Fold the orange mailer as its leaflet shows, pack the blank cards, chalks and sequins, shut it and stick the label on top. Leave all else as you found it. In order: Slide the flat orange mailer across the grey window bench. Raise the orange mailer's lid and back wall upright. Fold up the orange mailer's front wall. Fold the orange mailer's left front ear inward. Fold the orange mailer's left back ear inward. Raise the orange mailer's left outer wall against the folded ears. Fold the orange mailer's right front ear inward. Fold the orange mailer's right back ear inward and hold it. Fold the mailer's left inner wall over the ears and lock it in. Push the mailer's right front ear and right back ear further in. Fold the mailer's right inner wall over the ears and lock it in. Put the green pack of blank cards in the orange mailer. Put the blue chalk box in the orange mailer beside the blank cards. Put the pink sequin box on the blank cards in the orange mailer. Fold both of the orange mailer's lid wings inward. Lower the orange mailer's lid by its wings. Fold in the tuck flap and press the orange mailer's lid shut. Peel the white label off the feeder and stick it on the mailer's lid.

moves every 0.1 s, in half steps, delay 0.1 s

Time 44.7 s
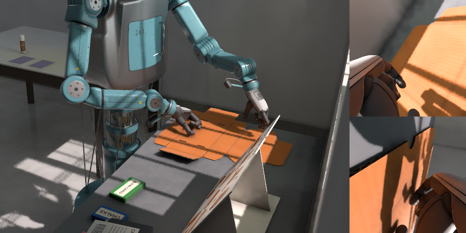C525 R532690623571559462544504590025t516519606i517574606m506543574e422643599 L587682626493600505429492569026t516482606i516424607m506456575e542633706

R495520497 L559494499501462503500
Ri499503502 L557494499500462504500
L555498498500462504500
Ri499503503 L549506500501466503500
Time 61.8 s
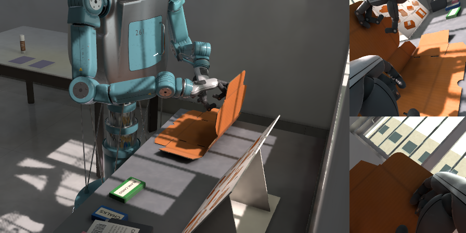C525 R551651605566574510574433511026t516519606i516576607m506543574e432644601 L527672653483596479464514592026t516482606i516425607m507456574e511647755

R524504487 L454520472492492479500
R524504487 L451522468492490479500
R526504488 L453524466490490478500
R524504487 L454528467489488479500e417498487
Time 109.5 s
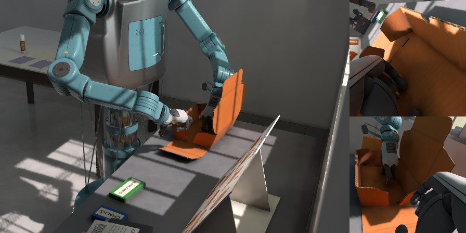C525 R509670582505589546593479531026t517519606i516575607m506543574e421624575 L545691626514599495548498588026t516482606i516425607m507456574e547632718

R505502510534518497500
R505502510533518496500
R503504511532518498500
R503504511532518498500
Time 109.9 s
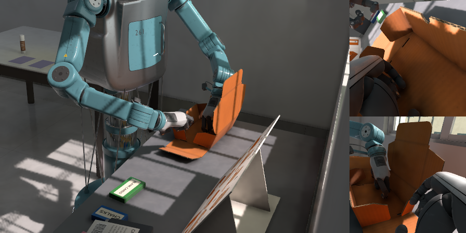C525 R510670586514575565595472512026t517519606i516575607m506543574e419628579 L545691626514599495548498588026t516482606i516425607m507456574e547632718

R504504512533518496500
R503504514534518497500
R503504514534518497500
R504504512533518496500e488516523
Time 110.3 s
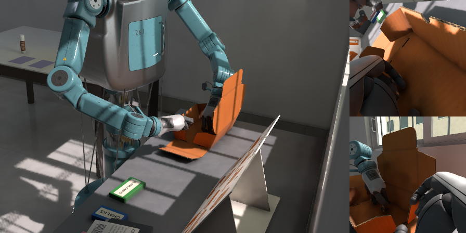C525 R511669589524558578595469493026t517519606i516575607m506543574e418633584 L545691626514599495548498588026t516482606i516425607m507456574e547632718

R504504512533518496500
R503504514533518499500
R503504514533518499500
R505504515533518496500
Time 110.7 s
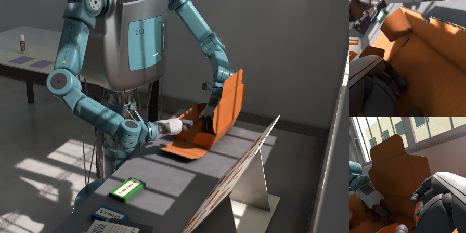C525 R512669593536538585592472474026t517519606i516575607m506543574e416637590 L545691626514599495548498588026t516482606i516425607m507456574e547632718

R505504515533518496500
R504504516534518497500
R503502514532518498500
R502504508520512498500
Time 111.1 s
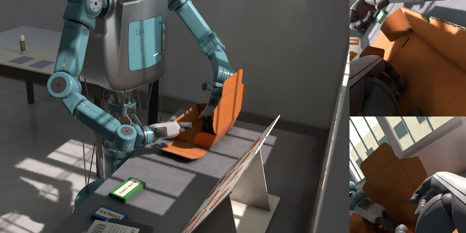C525 R514668596548516586587478456026t517519606i516575607m506543574e414641598 L545691626514599495548498588026t516482606i516425607m507456574e547632718

hold
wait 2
Rt500499502i500502502m500500501
Rt500490509i499515506m499505512
Rt501474513i501534506m498525533
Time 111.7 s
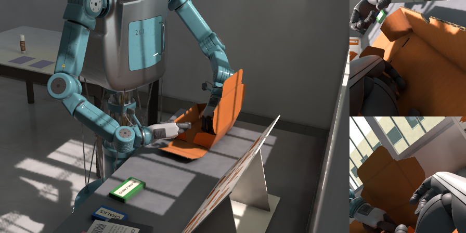C525 R514668597550514586586478453027t517518608i516577609m506543576e413642599 L545691626514599495548498588026t516482606i516425607m507456574e547632718

Rt500459506i504544499m498564537
Rt497457491i506537493m499577519
Rt496471488m500556501
Rt499486491m500525494
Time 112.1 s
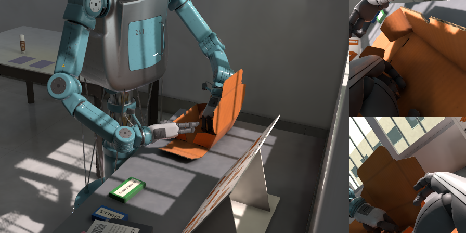C525 R514668597550514586586478454096t516474615i520626609m504613615e413642599 L545691626514599495548498588026t516482606i516425607m507456574e547632718

Rt501493494m500510495
Rt501498497
R509508512t500499498
R521518539499500497500
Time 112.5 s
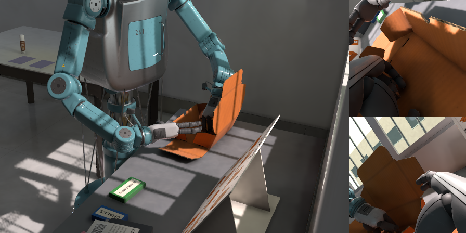C525 R514669597550514586586478453096t515464607i521629607m504629608e414642600 L545691626514599495548497588026t516482606i516425607m507456574e547632718

R532524552498500496500m500501500
R537526543498500496500
R540520522
R539512501
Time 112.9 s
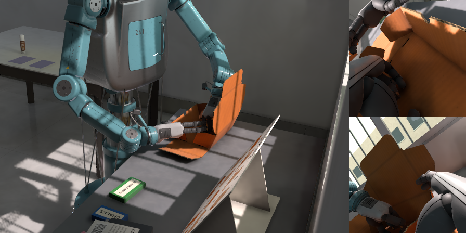C525 R520673606550513586585476454096t515464606i521629607m504631608e420646605 L545691626514599495548497588026t516482606i516425607m507456574e547632718

R534510486502500504500
R528512482505500510500
R520512486506500513500
hold
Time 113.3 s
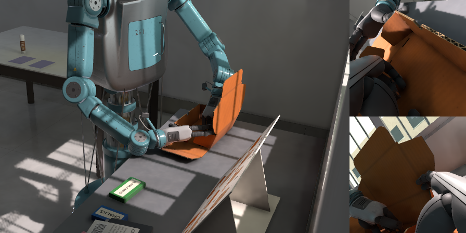C525 R526675604549513586587481454096t516463606i521629607m504631608e426645603 L545691626514599495548497588026t516482606i516425607m507456574e547632718

hold
hold
Ri500498502m500497502
R499504497i500492507m500491507
R498504496i500489509m500488510
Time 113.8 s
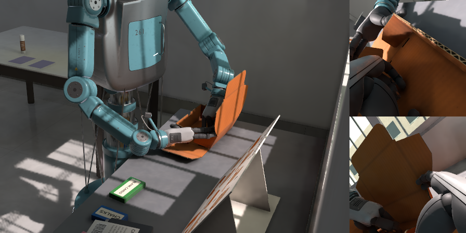C525 R527675603549514586587483454096t516463606i521628608m505629609e426645603 L545691626514599495548497588026t516482606i516425607m507456574e547632718

R495504497i500488509m499488509
R497504498501500503500i500491507m498490507
R497506498t500505504i500500499m498500498
R497506498502500504500t500506505i500501499m498499499
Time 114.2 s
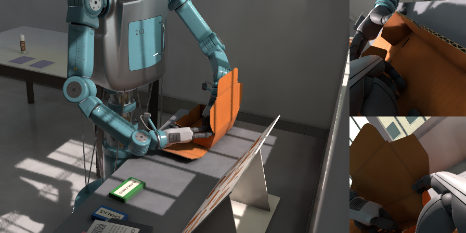C525 R526675603549514586587482453096t515464606i521615619m506619619e425645602 L545691626514599495548497588026t516482606i516425607m507456574e547632718

R495506497t500508506i500500499m498498500
R495506497t500506505e495496492
hold
R498506496
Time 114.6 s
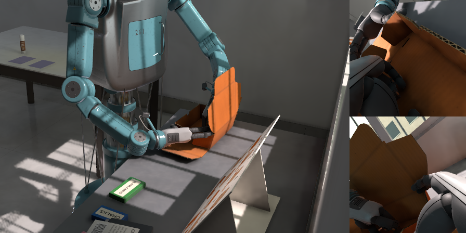C525 R525675603549514586587483454096t516470612i521616617m507620617e424644602 L545691626514599495548497588026t516482606i516425607m507456574e547632718

R497508498502500504500t500502501m497497501
R497508498504500505500i500499500
R497508498i500499501
R497508498
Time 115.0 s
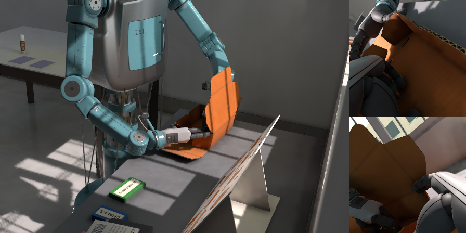C525 R524676603549514586587484454096t516472613i521615618m508620617e424644602 L545691626514599495548497588026t516482606i516425607m507456574e547632718

R497508498503502507500t500501501
R497508498
R496510500503500507500t500501501i500499500m495497502
R497510498t500503502i500497501m495495503
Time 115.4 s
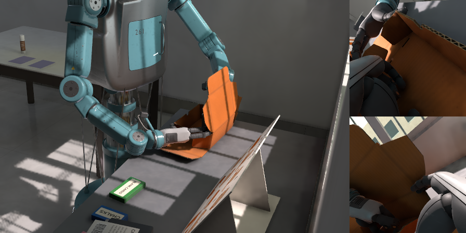C525 R523676603549514586587485453096t516473614i521615618m509620617e423644602 L545691626514599495548498588026t516482606i516425607m507456574e547632718

Rt500505503i500496502m495493503
Rt500506503i500496502m495492503
Rt500507503i500495502m495492503
Rt500508503i500495502m495492503
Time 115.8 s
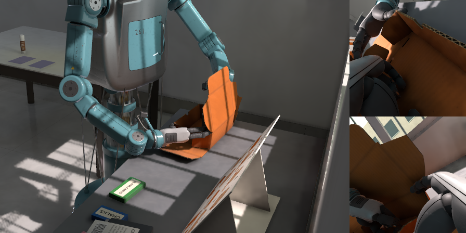C525 R523675603549514586587485453096t515477616i521610620m509617619e423644602 L545691626514599495548497588026t516482606i516425607m507456574e547632718

Rt500508503i500496502
Rt500508503i500496502m495492503
Rt500508503i500496502
Rt500509503i500495502m495492503
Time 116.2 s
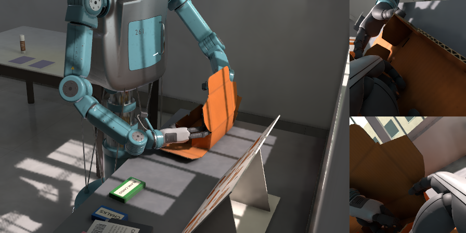C525 R523675603549514586587485453096t515484619i521604623m509614620e423644602 L545691626514599495548497588026t516482606i516425607m507456574e547632718

Rt500512504i500490504m496487505
Rt500514504i500490504m496487505
Rt500515504i500492503m495488504
Rt500510502i500498500m495491502
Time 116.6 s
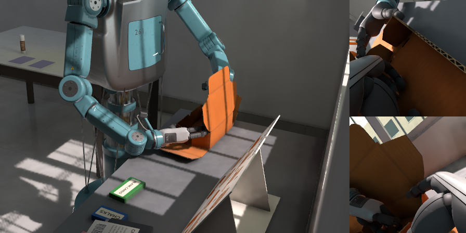C525 R523676603548514586587485454096t515488622i521595627m509608624e422644601 L545691626514599495548497588026t516482606i516425607m507456574e547632718

Rt500506501i500503499m495493501
Rt500503501i500506499m495495502 Li498485505
Rt500499500i500509498 L501524503510500506500
Rt500498500i500509498m495496502 L502524501517498518500
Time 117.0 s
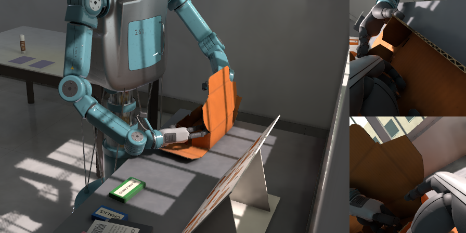C525 R522676603548514586587485454096t515487622i521594628m509608624e422644601 L545691626513599496548497588026t516482606i516425607m507456574e547632717

Rt500499499i500506498m495496501 L503524502523498528500
Ri500504499 L502524501525498532500
Rt500500499 L501522503524498533500
Rt500499500 L501522503524498533500
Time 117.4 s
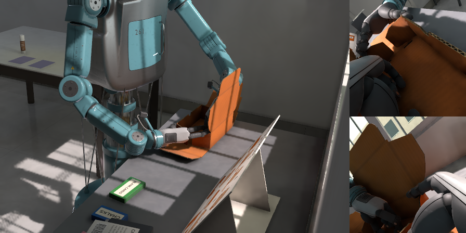C525 R523675603549514586587485453096t515484621i521601626m509609625e423644601 L545691626493599507548497588027t516482606i517424607m507456574e547629709

L498522503519498526500
L498522503513500513500
Li497487506
hold
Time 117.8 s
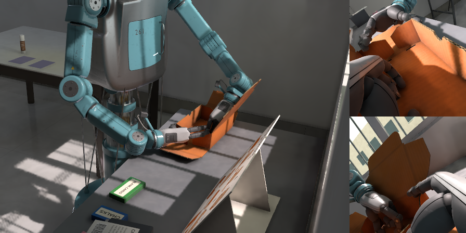C525 R523675603549514586587485453096t515483620i521603625m509611624e423644601 L544691626479597514547497588027t516482606i516424607m507456574e547627704

Ri500501500 Li497488506
hold
L497522505
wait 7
L497522505506502494500
